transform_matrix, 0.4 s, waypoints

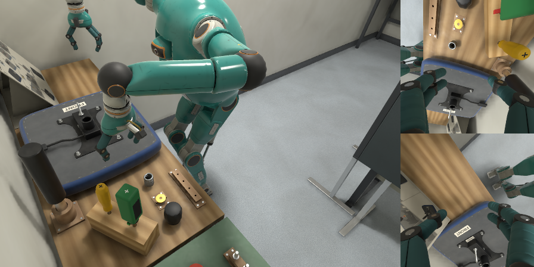R 417 -188 990, 0 -1 -100, -89 46 0, 75, tips 0 -47 145, 12 46 147, -12 46 146. L 461 444 990, 6 -20 -98, 92 40 -2, 76, tips 0 47 145, 12 -46 146, -12 -46 146. Base. Camera 535 989 1523, -37 -63 -68, -88 48 4
right matrix: -0.461 -0.887 -0.001 0.417 -0.887 0.461 -0.007 -0.188 0.007 -0.002 -1.000 0.990; gripper: 0.075; thumb: 0.000 -0.047 0.145; index: 0.012 0.046 0.147; middle: -0.012 0.046 0.146
left matrix: -0.392 0.918 0.063 0.461 0.896 0.397 -0.198 0.444 -0.207 -0.021 -0.978 0.990; gripper: 0.076; thumb: 0.000 0.047 0.145; index: 0.012 -0.046 0.146; middle: -0.012 -0.046 0.146
base: 0.000 0.000 0.000

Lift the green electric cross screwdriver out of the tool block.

right matrix: -0.461 -0.887 -0.001 0.417 -0.887 0.461 -0.008 -0.188 0.007 -0.003 -1.000 0.990; thumb: 0.000 -0.047 0.146
left matrix: -0.518 0.833 0.195 0.475 0.783 0.554 -0.282 0.603 -0.343 0.007 -0.939 1.030; gripper: 0.077; index: 0.012 -0.047 0.146
